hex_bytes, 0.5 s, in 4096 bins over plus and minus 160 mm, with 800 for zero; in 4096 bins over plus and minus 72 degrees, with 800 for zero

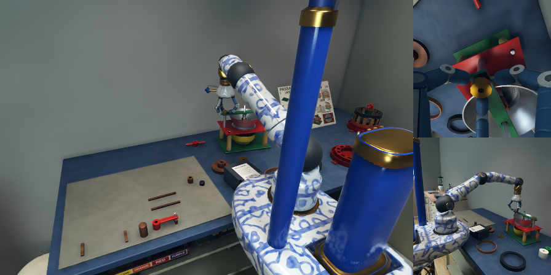R 92 494 1206, 0 100 0, 66 0 75, 37, tips 0 -26 133, 23 13 132, -23 14 132. Base. Camera 686, 0 47 88, 100 0 0

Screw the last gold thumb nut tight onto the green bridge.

8117E67F27FF8001B6BCB800800800800800800800800800800800800
